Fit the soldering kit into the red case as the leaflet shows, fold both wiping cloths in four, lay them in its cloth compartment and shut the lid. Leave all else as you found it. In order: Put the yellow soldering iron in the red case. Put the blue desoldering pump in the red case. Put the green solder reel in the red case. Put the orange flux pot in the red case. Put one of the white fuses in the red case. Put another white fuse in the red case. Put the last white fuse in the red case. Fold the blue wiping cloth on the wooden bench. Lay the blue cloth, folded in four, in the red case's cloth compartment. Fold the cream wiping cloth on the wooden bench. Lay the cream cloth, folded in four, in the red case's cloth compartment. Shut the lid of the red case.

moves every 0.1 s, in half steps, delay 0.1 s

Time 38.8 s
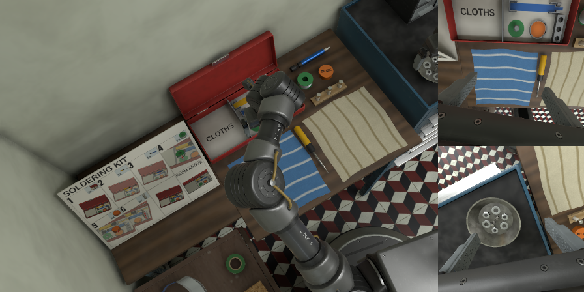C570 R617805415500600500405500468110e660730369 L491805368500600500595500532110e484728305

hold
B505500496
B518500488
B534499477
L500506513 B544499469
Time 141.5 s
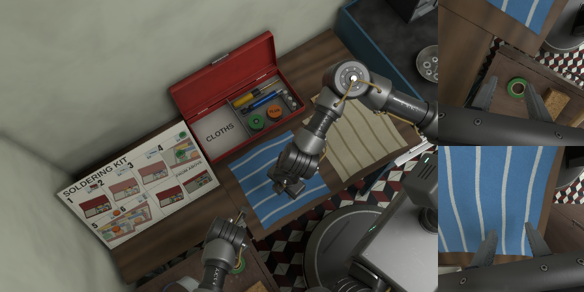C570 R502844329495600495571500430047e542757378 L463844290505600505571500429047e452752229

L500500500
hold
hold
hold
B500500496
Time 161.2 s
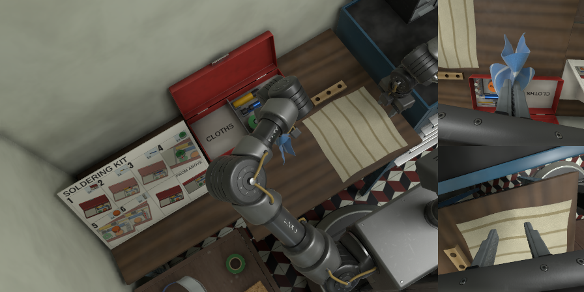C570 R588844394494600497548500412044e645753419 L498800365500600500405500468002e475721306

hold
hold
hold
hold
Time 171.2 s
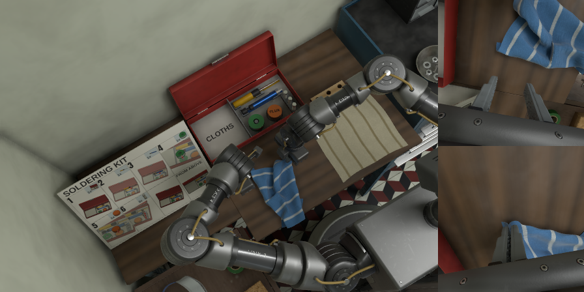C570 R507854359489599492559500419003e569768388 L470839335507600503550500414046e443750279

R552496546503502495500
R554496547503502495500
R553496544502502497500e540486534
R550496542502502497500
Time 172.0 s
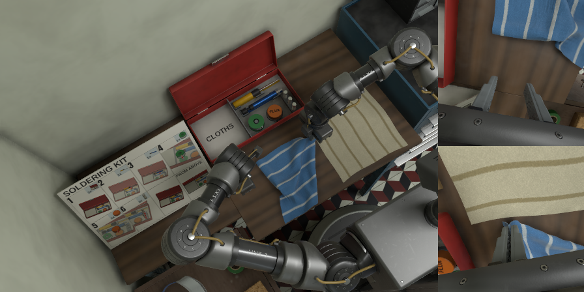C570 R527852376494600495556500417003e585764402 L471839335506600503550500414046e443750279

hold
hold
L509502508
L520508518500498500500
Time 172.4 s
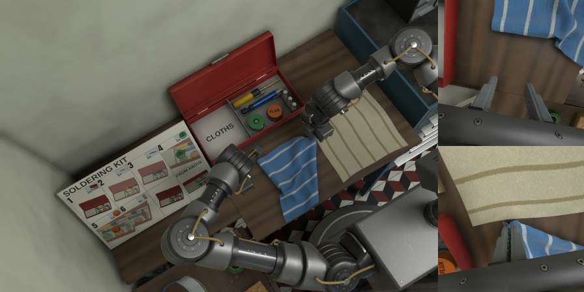C570 R528852376494600496556500417003e585764402 L471839335507600503550500414046e443750279

L534516533500496500500
L547522547500494500500
L555524557500494500500
L557526558500494500500e529500586
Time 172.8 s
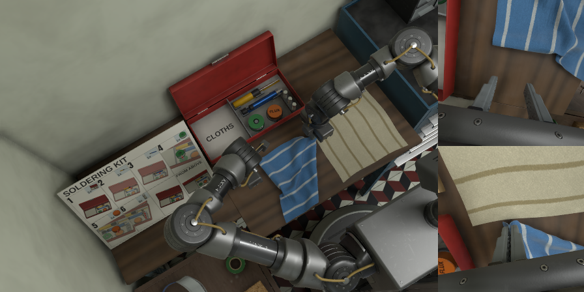C570 R528852376494600496556500417003e585764402 L479842343506600503553499415046e446750293

R500500500 L549534551502494501500
L538542538502496501500
L520548521
L508550507
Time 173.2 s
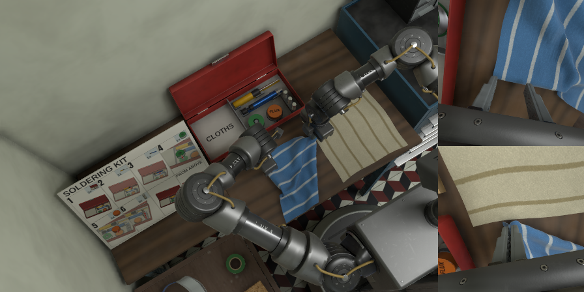C570 R528852377494600496556500417003e585764402 L488850353505600504556500417046e451754307

L501540498
R500500500 L499524497500500500488
L500510500
L500506500500500500490
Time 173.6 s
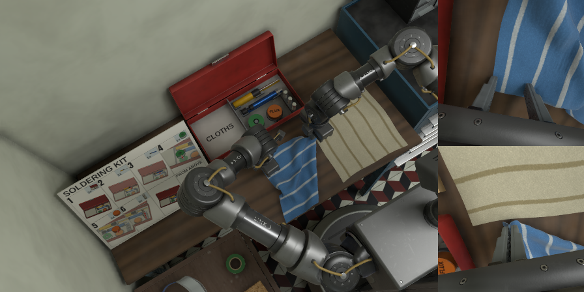C570 R528852376494600496556500417003e585764402 L489857353506600504556500417046e450758309

L500506500500500500490
L498506499500500500490
L498506499500500500490
L498506499500500500490
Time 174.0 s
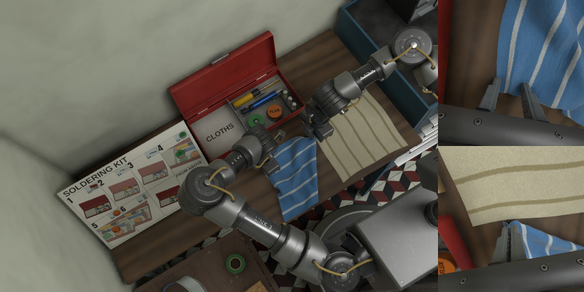C570 R528852376494600496556500417003e585764402 L489857353505600504556500417026e450758309

L498506499500500500490
L498506499500500500490
L498506499500500500492
L498506499500500500491
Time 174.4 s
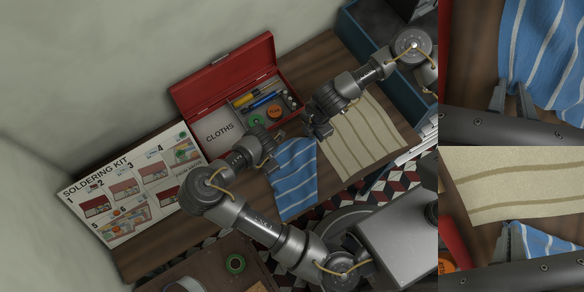C570 R528852376494600496556500417003e585764402 L489857353505600504556500417017e450758309

L498506499500500500491
L500506500498500499495
hold
hold
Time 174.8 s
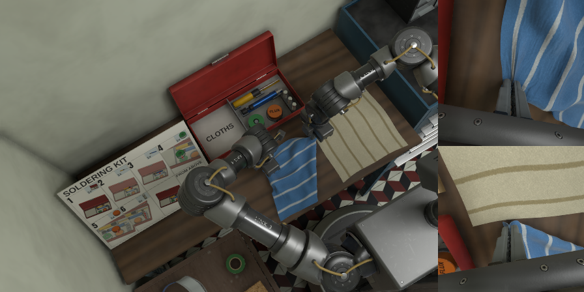C570 R528852376494600496556500417003e585764402 L489857353505600504556500417004e450758309

R499492497 L500494496
R501480494498502499500 L500480491499502497500
R501466487497504498500 L499456486498502496500
R501454482495504497500 L499436481495504497500e505454471
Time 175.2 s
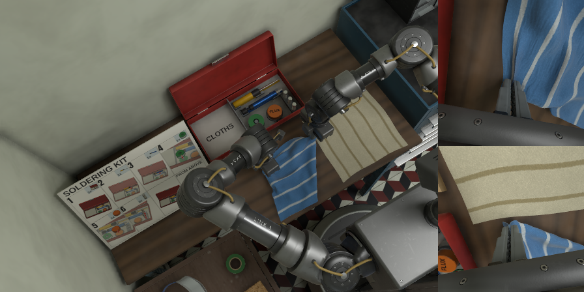C570 R528848375495600495555498417003e586762402 L488853351507600503555498417004e450755306

R503448479495504497500e503456483 L500428479493506496500e509448468
R503446479495504497500e505446480 L500426479493504496500
R502442476493504496500e503450479 L501428478493504496500
R501438473491504495500 L500428475493504496500
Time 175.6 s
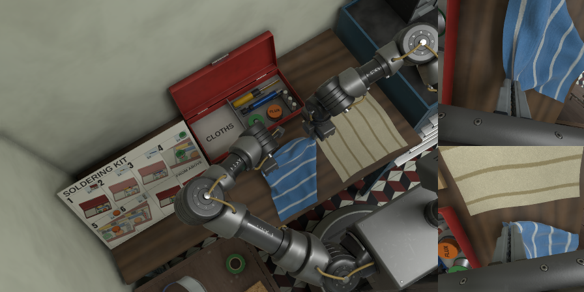C570 R528836370497600491553493415003e586752398 L489837347510600498552493415004e451745299

R504432468491504495500e506454478 L503428470491504495500
R507430463491504492500e508444470 L506428465490504494500
R511428456491502492500e508448470 L510428458490502494500
R514428448488502493500e508458477 L514426451488500493500
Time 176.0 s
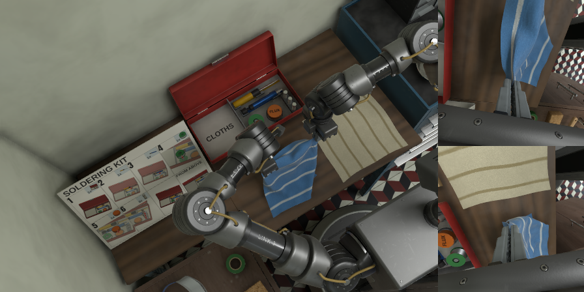C570 R529821363501599484550485415003e588741392 L490821339513599491550485415004e453737290

R515430446488500493500 L515430446488500493500
R515430446486500492500 L515430446486500492500
R516432444486500492500e507466476 L516432444486500492500e519464458
R517434443486500492500e512458470 L517434443486500492500e528454451
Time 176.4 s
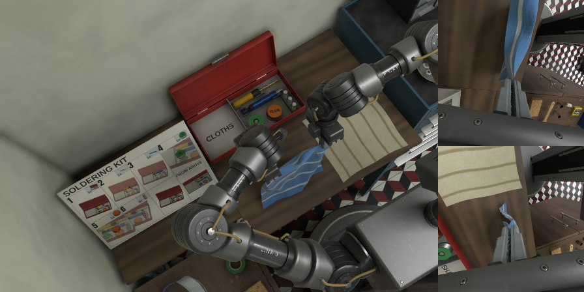C570 R532806351507597475548475416003e590734388 L493806328519597482549475416004e456729280

R522444437488500493500e510468478 L522444437486500492500e525464452
R525454431488500493500e506486490 L527454432486500492500
R527466432486500492500 L527468432486500492500
R527476437486500492500 L525478436488500493500
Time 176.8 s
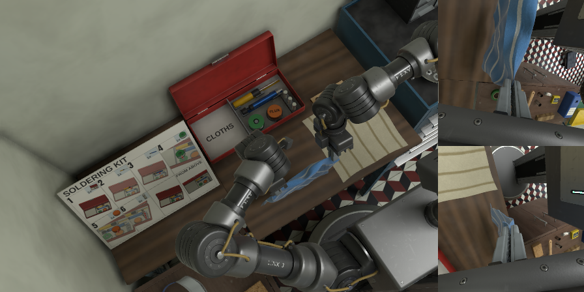C570 R538796337511593466547465419003e591729385 L498796314524593474547465419004e459724270

R521486450490500494500 L521486450490500494500
R514492467493500496500 L515492465493502496500
R507496483
L502500497
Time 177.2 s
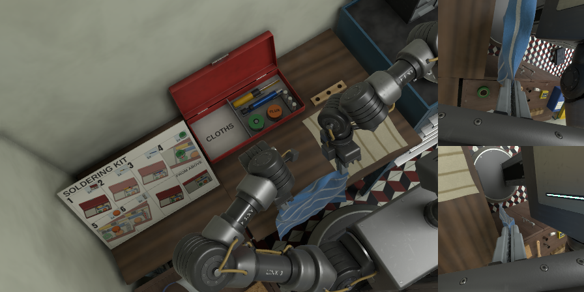C570 R541794329514591462546460421003e590731386 L501794306526591469546460421004e458725265

L502500501
hold
hold
hold
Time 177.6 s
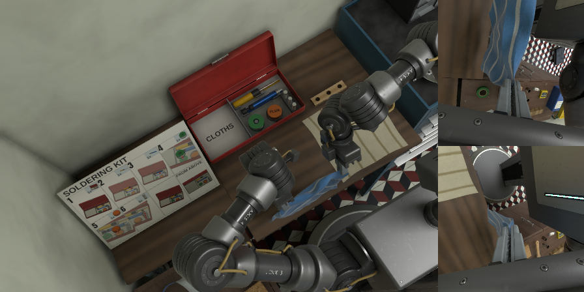C570 R541794329514591461546459421003e590731386 L501794306526591469546460421004e458725265

L500500500
hold
hold
hold
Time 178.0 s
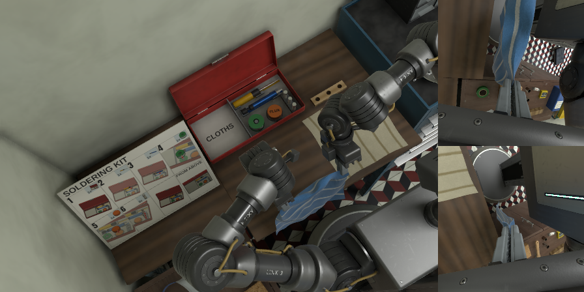C570 R541794329514591461546459421003e590731386 L501794306526591469546460421004e458725265

hold
hold
hold
hold
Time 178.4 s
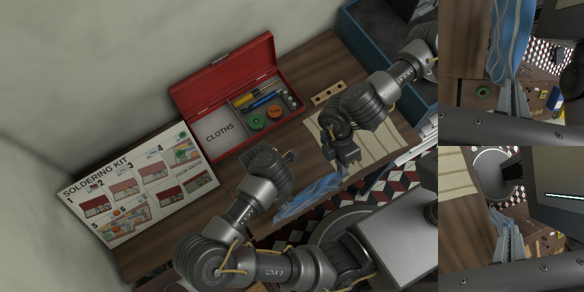C570 R541794329514591461546459421003e590731386 L501794306526591469546460421004e458725265

hold
hold
hold
hold
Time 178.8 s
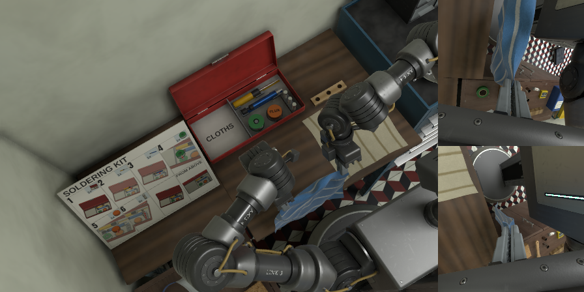C570 R541794329514591461546459421003e590731386 L501794306526591469546460421004e458725265

hold
hold
hold
R502502501 L500502500
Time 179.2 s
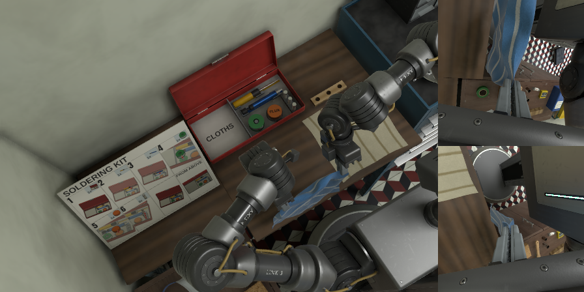C570 R541794329514591461546459421003e590731386 L501794306526591469546460421004e458725265

R499512506502500501500 L494512506
R492524514 L490524513502500501500
R485538526503500502500 L483538525503500502500
R480550539505500503500 L476550535507500504500e490514529
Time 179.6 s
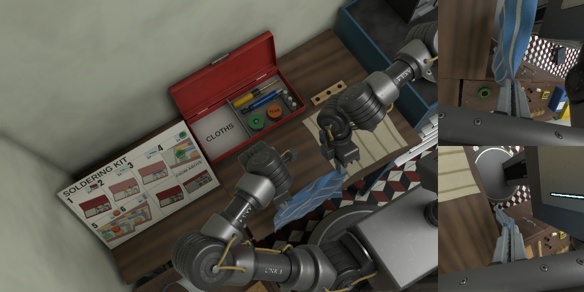C570 R539799332514592463546461420003e589734387 L499799308526592470546461420004e456728268

R476554546507500504500 L471554543507500504500e491514536
R471554550507500504500 L470554549507498504500e491516543
R469556554507500504500 L469554554505498503500
R469558554505500503500 L468556556505500503500
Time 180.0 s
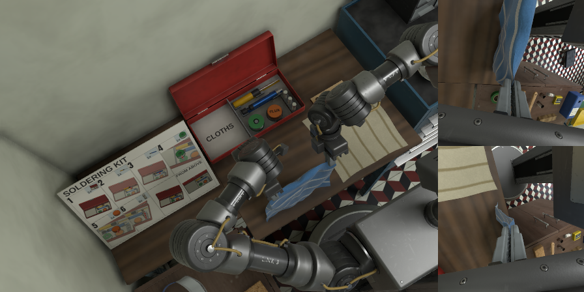C570 R533811342511594467547466419003e586738388 L493810319524594474547465419004e454731277

R468558556505500503500 L468558556507500504500
R468560556507500504500 L468560556507500504500
R469562554506500506500 L468562556507500504500
R468562553506500506500e482526499 L468564556508500507500
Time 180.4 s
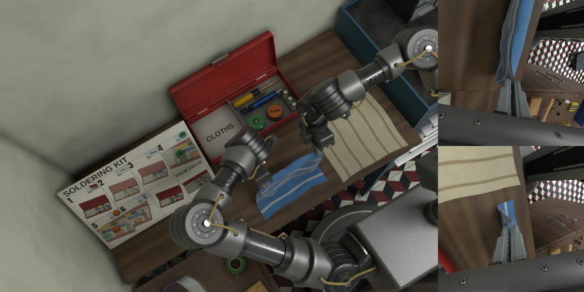C570 R527824354509595471548470418003e582745390 L486824331522595478548470418004e452738288

R469564554509500505500e481526496 L470564552509500505500
R470564552510500506500 L471564550510500506500
R471564548510500506500 L471564550510500506500e485548535
R472564546510500506500 L472564549510500506500
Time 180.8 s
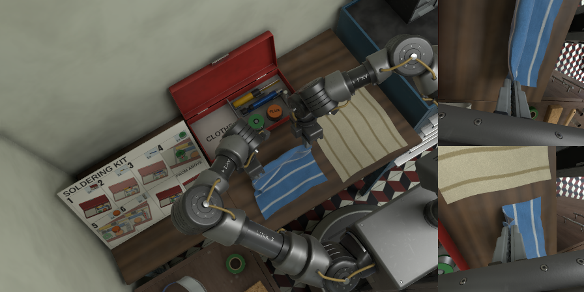C570 R521836364506597476549476416003e579749389 L480836340518597483549476416004e451743295

R475562543512500507500 L474562545512500507500
R476558542512500507500 L476558542514500508500
R477552540513502510500 L477552540514500508500e488546516
R479548537513502510500 L478546538514500508500e487548511
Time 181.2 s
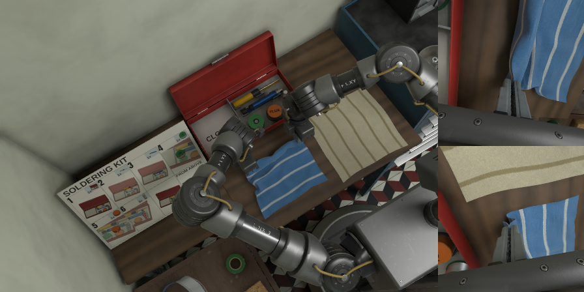C570 R515849374502599484550485415003e574757389 L475849350513599491550485414004e448753302

R483536530512500507500 L482536531512500507500
R485526522510500506500 L487526523510500506500
R493512512 L494512510
hold
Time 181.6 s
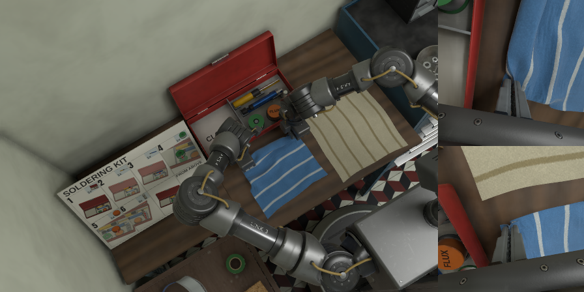C570 R511856380497600492550494414003e573763389 L471856356509600498550494414004e447761304

L502498501502500501500
hold
hold
R500504500505496503500 L500488496502498501500
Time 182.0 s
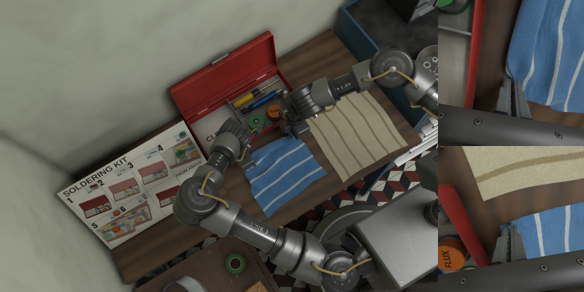C570 R512856380496600492550495414003e573763389 L471856356509600499550495414004e446761304

R499506502509494505509 L502474492
R501504503507494504500 L505458487503496502500
R501506503503496502517 L504450484505496503500
L503456486505496503500
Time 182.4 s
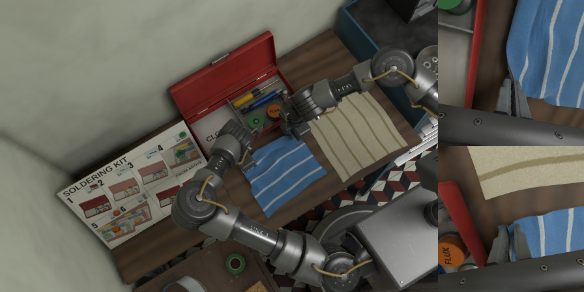C570 R511857380494600496553500415018e573762389 L472850354508600502552497415004e446758301

R501506498500502500513 L503468490503498502540
L502482497502500501540
R501506498500498500510 L500494500499500502540
R501506498500498500500 L500500500497500501534
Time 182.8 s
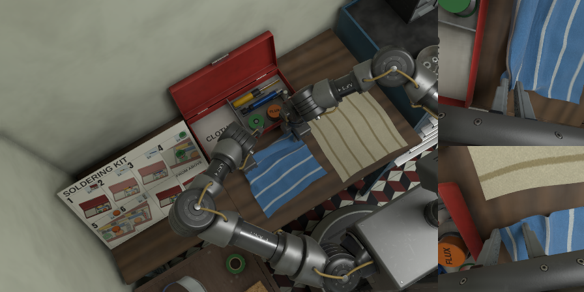C570 R511857380494600496553500415043e573762389 L472844352506600504553500415019e446754296

R501504498500500500500 L501502498
R501492498 L502500488
R502476497 L506498473
R505456491 L511496453e490494462
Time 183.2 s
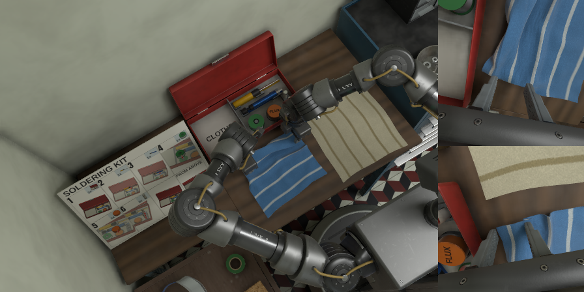C570 R512855380494600496553500415046e573760389 L473844349506600503553499415046e445754294

R512446484 L513494441e487496454
R523452467 L514494448e489496459
R535468455 L509496464e492498470
R532482461 L505500482500500500500e496502486
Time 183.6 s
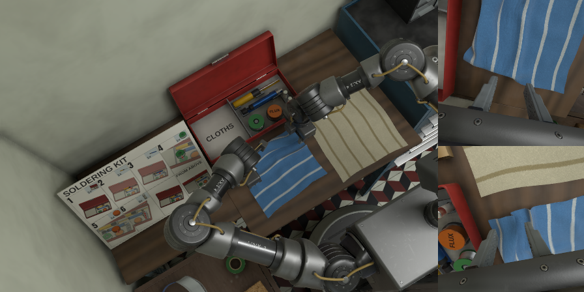C570 R516845373494600497553500415046e577753390 L475843339506600504553500415046e443753286

R521490471 Le499500495
R511494485
hold
R500500500
